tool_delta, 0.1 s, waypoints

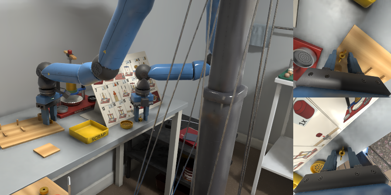R 7 581 1205, 0 100 0, 93 0 36, 36. L -390 573 1123, 1 100 0, -40 0 -92, 36. Base. Camera 595, 2 37 93, 100 -6 0

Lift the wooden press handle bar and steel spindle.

R500500480500500500500 L500500485500500501500 B500500500
